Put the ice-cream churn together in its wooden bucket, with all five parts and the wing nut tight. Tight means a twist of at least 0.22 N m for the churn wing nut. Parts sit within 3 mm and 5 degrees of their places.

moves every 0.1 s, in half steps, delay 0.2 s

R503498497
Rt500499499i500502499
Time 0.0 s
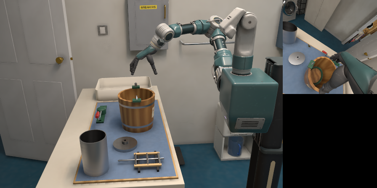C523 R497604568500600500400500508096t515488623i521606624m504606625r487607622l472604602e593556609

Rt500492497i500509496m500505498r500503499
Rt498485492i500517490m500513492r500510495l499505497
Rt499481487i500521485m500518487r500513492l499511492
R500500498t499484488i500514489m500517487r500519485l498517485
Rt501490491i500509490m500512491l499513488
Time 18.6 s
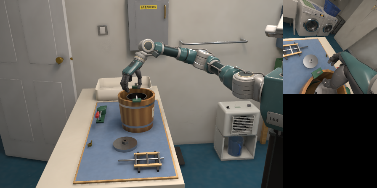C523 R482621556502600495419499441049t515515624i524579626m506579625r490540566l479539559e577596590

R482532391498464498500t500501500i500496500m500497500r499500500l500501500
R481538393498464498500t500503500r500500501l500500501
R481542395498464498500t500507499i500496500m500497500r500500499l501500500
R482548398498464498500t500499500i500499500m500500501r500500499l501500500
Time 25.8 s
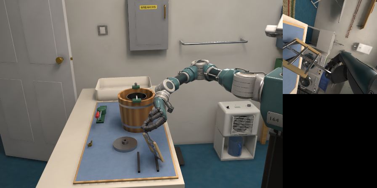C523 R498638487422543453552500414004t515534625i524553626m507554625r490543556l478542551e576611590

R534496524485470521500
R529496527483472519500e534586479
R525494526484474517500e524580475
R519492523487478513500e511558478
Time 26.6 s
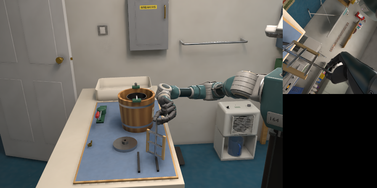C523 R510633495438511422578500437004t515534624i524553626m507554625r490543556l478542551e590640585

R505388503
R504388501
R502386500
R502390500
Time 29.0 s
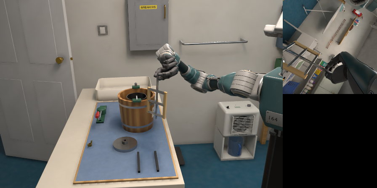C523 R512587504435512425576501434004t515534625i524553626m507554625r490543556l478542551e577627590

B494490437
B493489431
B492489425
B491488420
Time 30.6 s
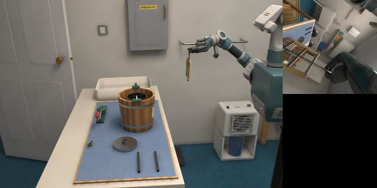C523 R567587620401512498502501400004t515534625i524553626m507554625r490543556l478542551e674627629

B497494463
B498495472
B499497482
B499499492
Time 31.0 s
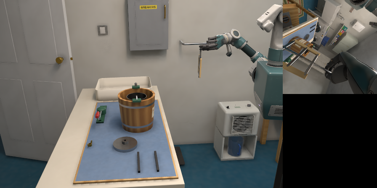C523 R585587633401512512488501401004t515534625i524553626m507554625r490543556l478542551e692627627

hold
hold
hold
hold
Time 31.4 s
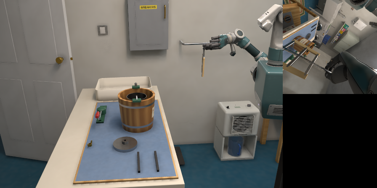C523 R589587635402512515485501401004t515534625i524553626m507554625r490543556l478542551e696627626

hold
hold
R484498488
R464496479498502500500
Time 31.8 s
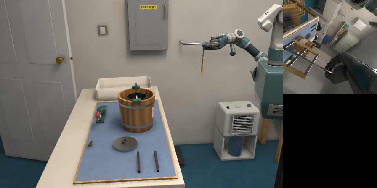C523 R589587635402512515485501401004t515534625i524553626m507554625r490543556l478542551e696627626

R438494465496504501500
R420490457496506501500
R407490450496506501500
R401490447496506501500
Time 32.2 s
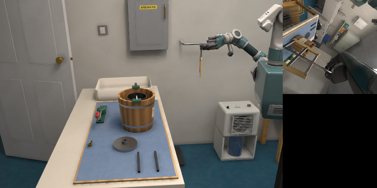C523 R582587632402512516484499401004t515534625i524553626m507554625r490543556l478542551e694625628

R400492444495506503500
R398492444495506503500
R398492444495508503500
R399492446496508501500
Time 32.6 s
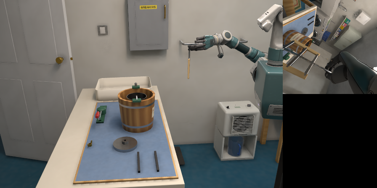C523 R563585622403513520480496402004t515534625i524553626m507554625r490543556l478542551e685615636

R400492444493506503500
R400492444493506503500
R400492444495508503500
R400492442495508503500
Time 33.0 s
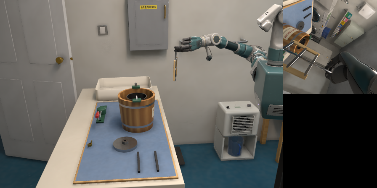C523 R542584612404513524475491404004t515534625i524553626m507554625r490543556l478542551e667604644

R400492442495508503500
R400496442495506503500
R400496444495506505500
R399500446493508505500e384504480
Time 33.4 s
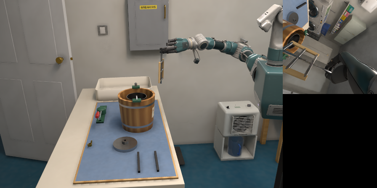C523 R521584602405513527471488405004t515534625i524553626m507554625r490543556l478542551e644597647

R403504449493508503500
R410508453495508503500
R433514462
R455516473498504502500
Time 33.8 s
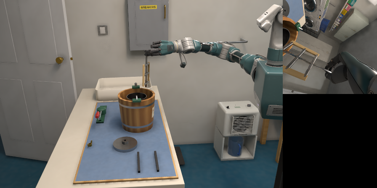C523 R500584591406513531467483407004t515534624i524553626m507554625r490543556l478542551e620597643

R480510489
R495506495
hold
hold
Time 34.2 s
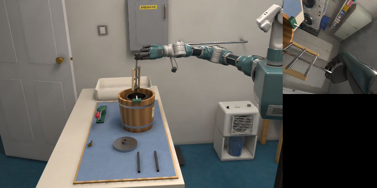C523 R489588586407513533465481408004t515534624i524553626m507554625r490543556l478542551e608601638

R501498496
hold
hold
hold
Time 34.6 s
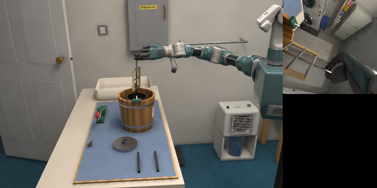C523 R489588586407512533465481408004t515534624i524553626m507554625r490543556l478542551e608601638

hold
R503496495
hold
hold
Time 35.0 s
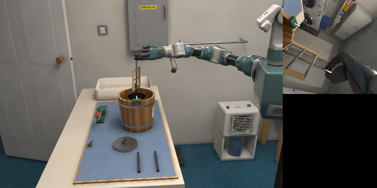C523 R489588586407512533465481408004t515534624i524553626m507554625r490543556l478542551e608601638

hold
R502508492
R499518485
R497524477
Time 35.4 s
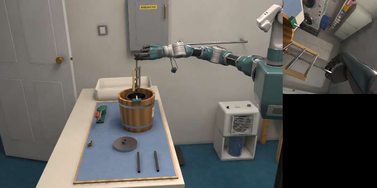C523 R489588585407512533465481408004t515534624i524553626m507554625r490543556l478542551e607601638

R498522475
R499522479
R501522486
R502520498
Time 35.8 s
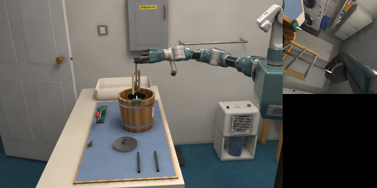C523 R489592582407513533465481408004t515534624i524553626m507554625r490543556l478542551e605605637

R506516510
R508510518
R510508519
R508512510
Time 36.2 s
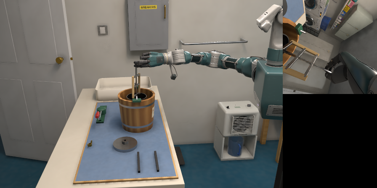C523 R489596582407512533465481408004t515534624i524553626m507554625r490543556l478542551e606608637

R502520498502500498500
R497528485509500496500
R493532478513500495500
R491538469520500494500
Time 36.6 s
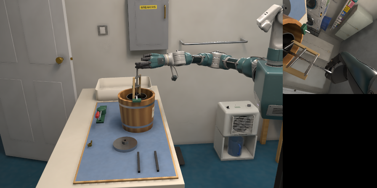C523 R490599585407512533465481408004t515534625i524553626m507554625r490543556l478542551e608610638

R491546469523500491500
R494558474518500492500
R497570487511502496500
R501578494504500499500
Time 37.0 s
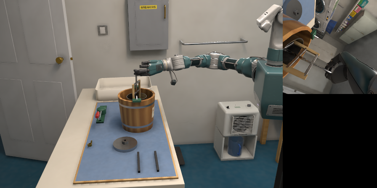C523 R488608580407513535464495407004t515534625i524553626m507554625r490543556l478542551e604610636

R502572498
R503558497
R501546496
R501530496
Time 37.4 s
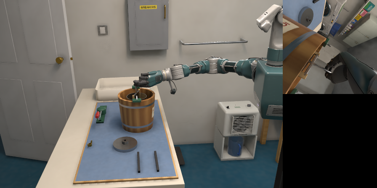C523 R487622578407513536464500407004t516534625i524553626m507554625r490543556l478542551e604618635

R501522496
R503516497
R502514498
R502512498
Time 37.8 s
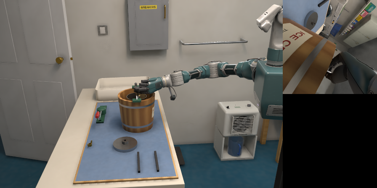C523 R487630578407513535464500407004t516534625i524553626m507554625r490543556l478542551e604624634

R500510498
R501506496
hold
hold
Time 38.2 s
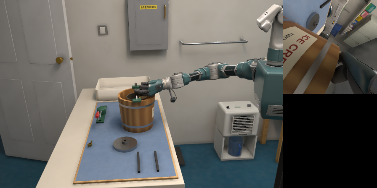C523 R487633578407513535464500407004t516534625i524553626m507554625r490543556l478542551e605626633

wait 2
Rt501510497i499494498m499497499
R502496498t500503499i500498499m500499499
R502492498t500499500i500501500m500501500
R500490498500500498500t500499500i499501500
R501486496498500491500t500498500i499502500m500502500
R500484498494500482500t500498500i499502500m500503500e488442508
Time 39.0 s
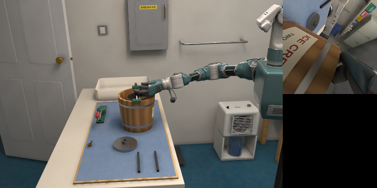C523 R487633578407513535464500407006t516533625i525554626m506555625r490543556l478542551e605626633

R500480498490500473500t500495500i500507500m500507500r500499501l500499501
R500476498487500466500t500491500i500514500m500511500r500499502
R500474498486500462500t500487500i500517499m500515500r500498506l501498505
R500474498486500462500t500484500i500517499m500517500r500499504l501499504
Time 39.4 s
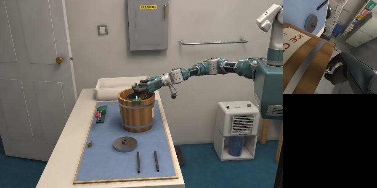C523 R487631578409524535464500407013t516530625i524558626m506559625r490543556l478542551e603616635

R500474500486502462500t500486499i500514499m500515500r500499506l501499506
R498474498484502462500t500493500r500499505
R498474498485500460500r500499503l501499503
R498476498485500460500r500500502l500500501
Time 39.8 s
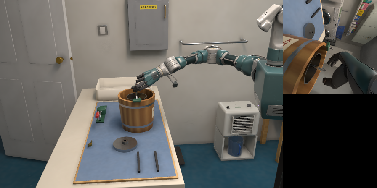C523 R487627579419550532464500407051t516513625i524579625m506579625r490541562l478540556e599597634

R498476498484500462500l500500501
R499476496484500462500
R499478496486500464500
R501482496488500471500
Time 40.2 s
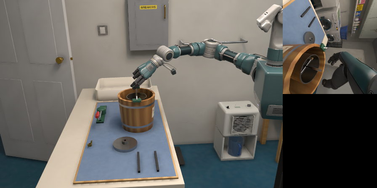C523 R486623579436573525463500407057t515511625i524582625m506582625r490540566l479539559e595589629

R501488496492500482500
hold
R502498498500500498500
hold
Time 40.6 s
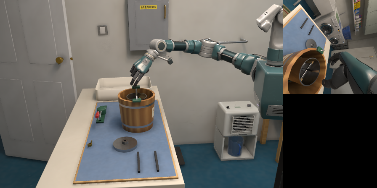C523 R487619578452586518464500407057t515511625i524582625m506582625r490540566l479539560e590587625

hold
hold
hold
R497484485498508498500
R493472468497518493500
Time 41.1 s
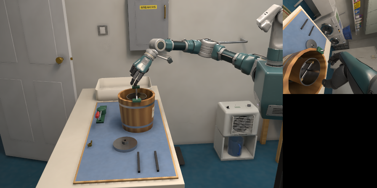C523 R487619578453586518464500407057t515511625i524582625m506582625r490540566l479539560e589587624

R485472441494526488500e469460456
R479486421492532488500
R475502412492536488500
R475516412492536488500
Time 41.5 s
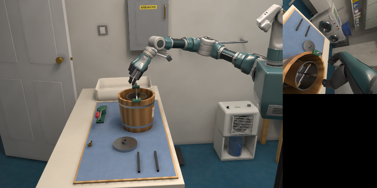C523 R485616573459589521454500411057t515511625i524582625m506582625r490540566l479539560e586583620

R476528417491536488500
R477536421488536489500e458492431
R478546425488536491500
R480550428488536491500
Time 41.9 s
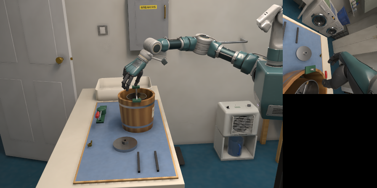C523 R480619556474594524434500425057t515511625i524582625m506582625r490540566l479539560e577578606

R483560432488536491500
R485566441487536493500
R485572449485536495500e473528447
R487576456485536495500e477530450
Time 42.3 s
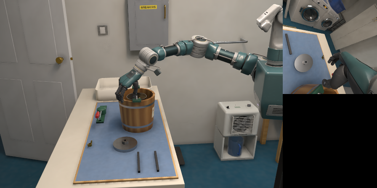C523 R476629541487597520417500444057t515511625i524582625m506582625r490540566l479539560e569579593

R490580461485536495500e480536454
R493582468484536496500e480542461
R493586476484536496500e484544463
R496586483484536498500
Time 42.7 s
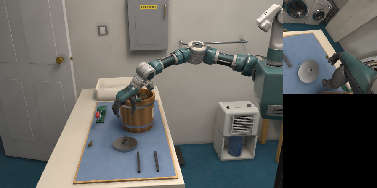C523 R473645532496599512406500467057t515511625i524582625m506582625r490540566l479539560e565585583

R498578491488530499500
R501566494490522500500
R502540498494512501500
R502518498
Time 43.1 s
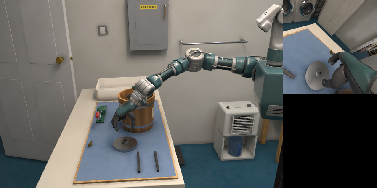C523 R472662528500600502400500491057t515511625i524582625m506582625r490540566l479539560e562593577

R502502498
hold
hold
hold
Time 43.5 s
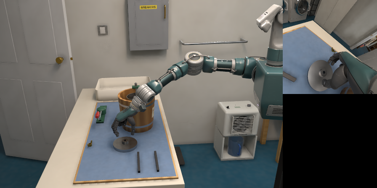C523 R472668528500600500400500496057t515511625i524582625m506582625r490540566l479539560e562596577

R502512500t500504499i500495500m500495500
R502524500502502500500
R502536500t499505500i500495500m500495500
R500538500t499504500i500495500m500495500
R502534500t500504500m500495500
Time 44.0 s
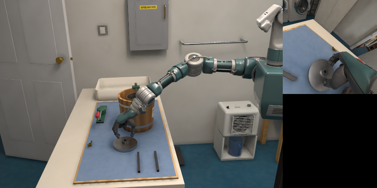C523 R472671528500600500400500497049t516514624i524578625m506578625r490540566l479539560e561598576

R502526500t500504500i500495500m500495500
R502512498t500504500i500496500m500495500
Rt500504500i500496500m500495500
Rt500504500i500496500m500495500
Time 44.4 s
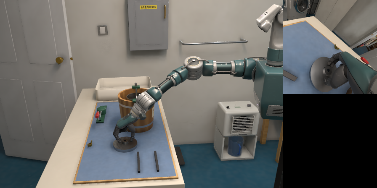C523 R472678529500600500400500497038t515519624i524572625m506572625r490540566l479539560e561602575

Rt500504500i500496500m500495500
Rt500504500i500496500m500495500
Rt500504500i500496500m500501500
Rt500499500i500496500
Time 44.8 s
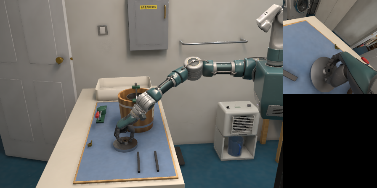C523 R472678528500600500400500497028t515524624i524567625m506566625r490540566l479539560e561603575

Rt500502500i499500500m500498499
Rt500508498i499497499m500494498r500500499l500500499
Rt501514497i499495499m500492498r500500497l501500497
Rt501511498i500496499m500495499
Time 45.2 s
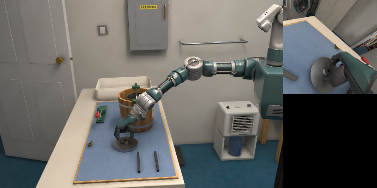C523 R472678528500600500400500497027t515524625i524566625m506566625r490540566l479539560e561603575

Rt501512497i499495498m499494498r500500497l501501497
Rr500500497
Rr500500497l500500498
Rm500494498r500500497l500500498
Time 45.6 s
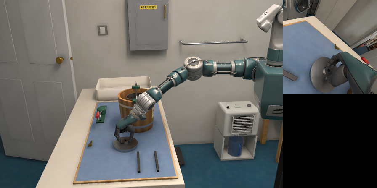C523 R472678528500600500400500497024t515526624i524565625m506565625r490540562l479540556e561603575

R502498500
Ri500495499r500501497l500501498
hold
hold
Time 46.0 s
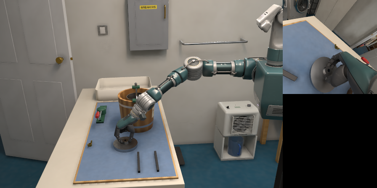C523 R472678529500600501400500497024t515526624i523566625m506565625r490540559l479540554e561603575

R502480498r499501499l500501498
R502458498500502500500
R502428498500508500500
R504410499500512498500i499494499r500501499
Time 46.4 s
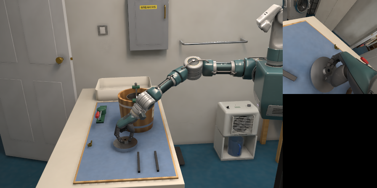C523 R471676529500600500400500497024t515526624i524566625m506565625r490542557l478541551e561602575

R504394499500514500500t500514496i499493498m500493497e503444497
R504392499500514500500t500515496m500492497r500501499e506442493
R503390503500516500500t501516496i499492498e508444492
R503392505500516500500e509450490
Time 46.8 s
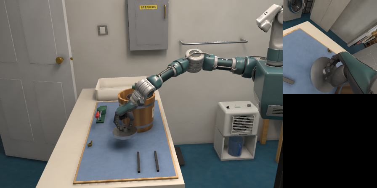C523 R472658529500600500400500505024t515526624i524565625m506565625r490543556l478542551e562593577

R506390512500516500500e510450492
R508394520500516500500e513450497
R512398536500516500500
R517408551500516500500
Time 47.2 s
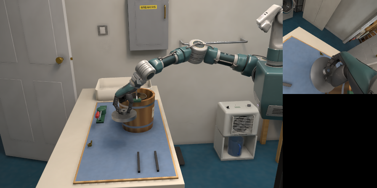C523 R472636531500600500401500517024t515526624i524565625m506565625r490543556l478542551e564581576

R521428570500516500500
R524446585500516500500
R527466596500516498500e529478562
R530480601500516498500e532482565
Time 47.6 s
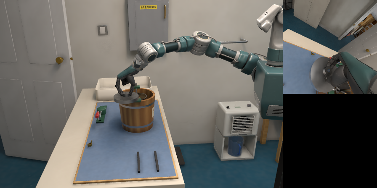C523 R475619543500600500404500528024t515526624i524565625m506565625r490543556l478542551e568571581

R530492601500516500500e534490567
R531502599500516500500e532498565
R528506594500514500500e530500558
R525510581500512498500
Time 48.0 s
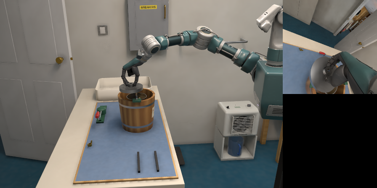C523 R481616564500600500408500538024t515526624i524565625m506565625r490543556l478542551e575567595

R517512559502510500500
R512512536502506500500
R507510514
hold
